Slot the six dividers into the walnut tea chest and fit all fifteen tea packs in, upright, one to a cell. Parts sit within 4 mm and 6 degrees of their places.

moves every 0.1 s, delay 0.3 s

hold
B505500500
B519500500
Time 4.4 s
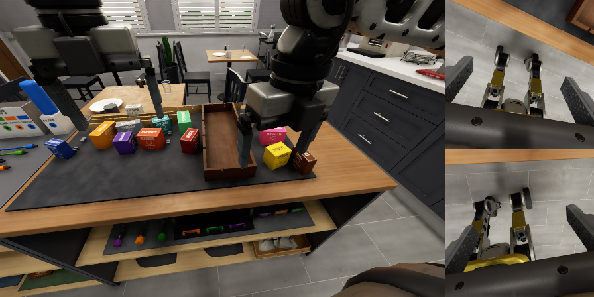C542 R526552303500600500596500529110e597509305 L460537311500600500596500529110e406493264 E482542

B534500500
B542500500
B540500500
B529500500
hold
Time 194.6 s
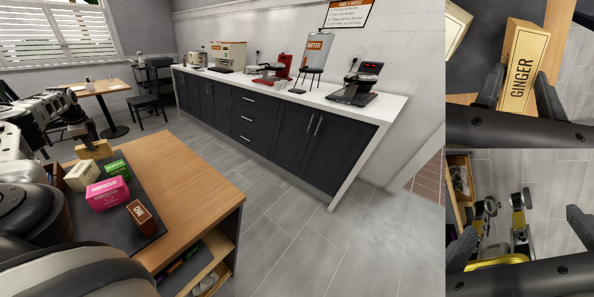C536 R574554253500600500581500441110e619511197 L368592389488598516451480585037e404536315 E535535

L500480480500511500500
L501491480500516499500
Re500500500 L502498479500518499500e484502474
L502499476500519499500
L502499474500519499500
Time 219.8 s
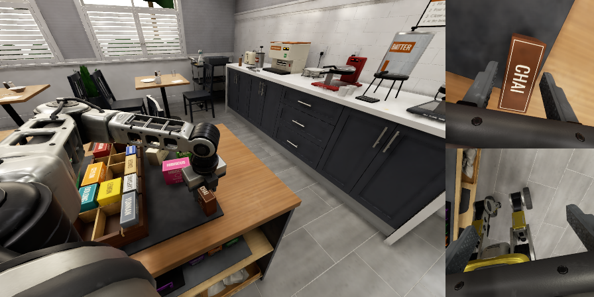C536 R574554253500600500581500441110e619511197 L489601332492599513584500554053e421538328 E535535

hold
L500500500500500500497
hold
L500500500500500500497
hold
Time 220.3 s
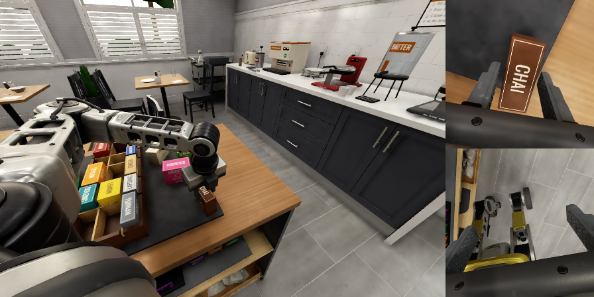C536 R574553253500600500581500441110e619511197 L489601332492599513584500554044e421538328 E535535

L500500500500500500497
hold
L500500500500500500497
hold
L500500500500500500497
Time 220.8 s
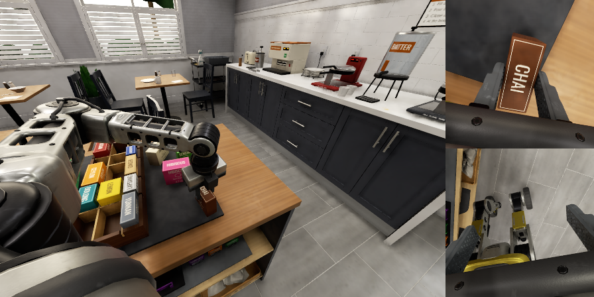C536 R574553253500600500581500441110e619511197 L489601332492599513584500554038e421538328 E535535

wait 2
L500498500
L500486500
L500472500
L500460499
L498454501
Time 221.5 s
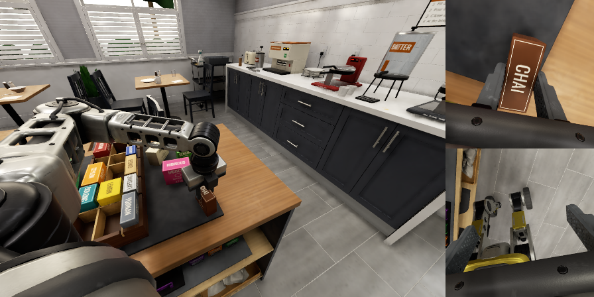C536 R574553253500600500581500441110e619511197 L488600332492599513584500554035e421538328 E535535

L489457509
L479466517500501500500
L468480525500502500500
L461492531500502500500
L457498533500502501500
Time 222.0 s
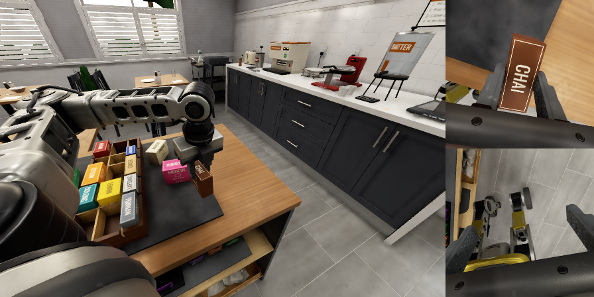C536 R574554253500600500581500441110e618511197 L485579334492599513584499554035e419533327 E535535

L457500533500502501500
L458501532500503500500
L458500533
L458499533501502500500
L458500533501503501500
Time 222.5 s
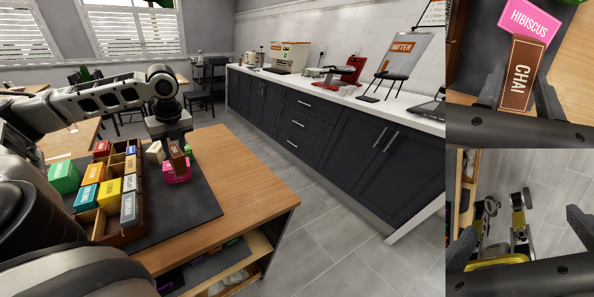C536 R574553253500600500581500441110e619511197 L464575351493599512586500551035e404533315 E535535

L458500533500503501500
L458500532500502500500
L458500533501502500500
L458500533501502501500
L459499533500502501500
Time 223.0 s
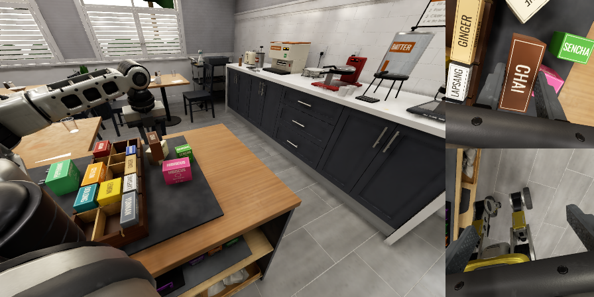C536 R574553253500600500581500441110e619511197 L441575370494599513589500546035e399533309 E535535

L459499533500503500500
L459500533501503500500
L459500533501502500500
Re500500501 L463502531500502501500e521495522
L469505527500502501500
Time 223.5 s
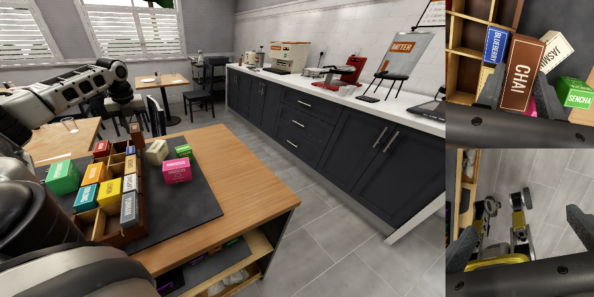C536 R574553253500600500581500441110e619511197 L418575388494599513590499543035e401533311 E535535

L480508518
L491513509501501501500
L497509504
hold
hold
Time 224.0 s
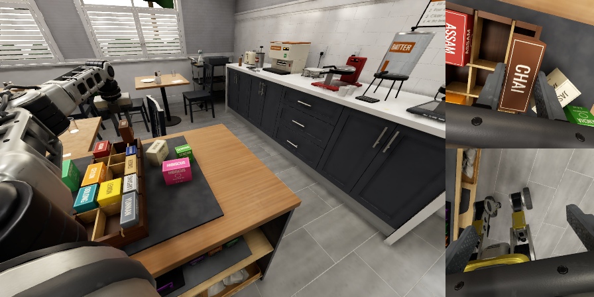C536 R574554253500600500581500441110e619511197 L401578401495599513592500540035e412532322 E535535

hold
L501514501
L502526502
L502520503
L502507503
L501503501
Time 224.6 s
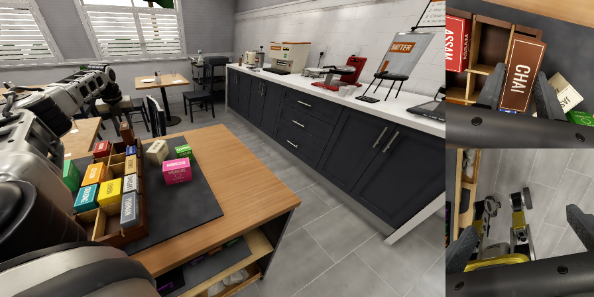C536 R574554253500600500581500441110e619511197 L401582402494599514592500540035e412533323 E535535

L500506500
L500510500
L500514499
L500519499
L499522500
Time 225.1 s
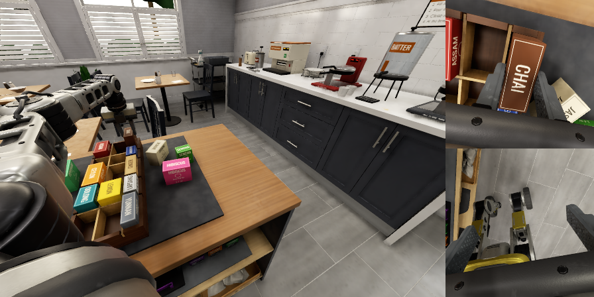C536 R574554253500600500581500441110e619511197 L402589403494599514592500540035e413535323 E535535

L500517500
L500509500
L500503500
L500501500
hold
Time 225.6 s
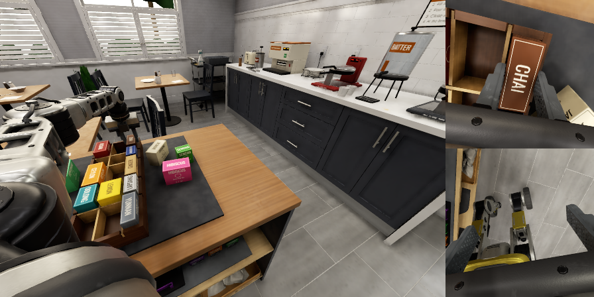C536 R574554253500600500581500441110e619511197 L402599402494599514592500540035e413538323 E535535

hold
L500501500500500500509
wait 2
L500500500
L499490499
L498473497
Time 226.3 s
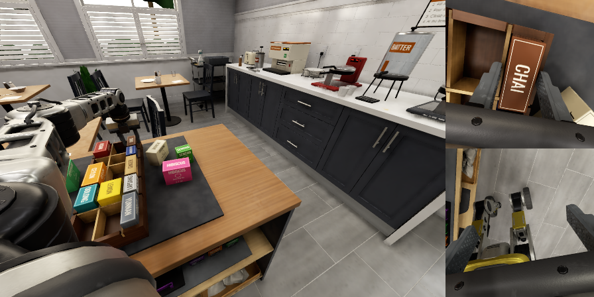C536 R574554253500600500581500441110e619511197 L402600402494599514592500540044e414538323 E535535

L493469490500496500504
L487480481500490500500
L480492472500485500505
L477498467499483499500
L475500464499482499505
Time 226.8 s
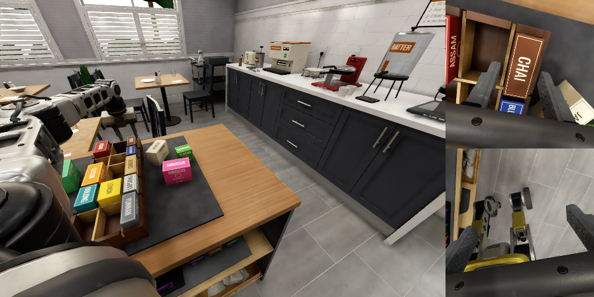C536 R574554253500600500581500441110e619511197 L400591400494599514591500542048e410536321 E535535

L474501463500482500500
L474501462500482500505e478498466
L474501462499482500500e481501467
L474501462499481500506
L474501463500481500500
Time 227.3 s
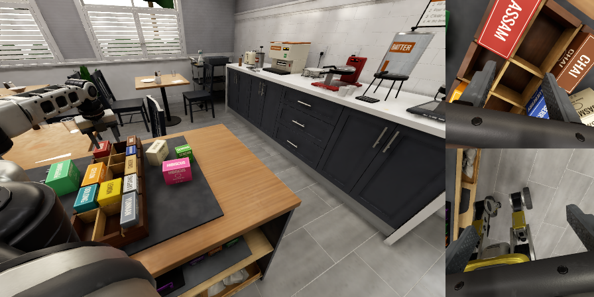C536 R574554253500600500581500441110e619511197 L388589383490599511573500568058e396533305 E535535

L474502462500482500505
L474501462499482500500
L474501462499482500500
L475501463500482500500
L475501463500482500500
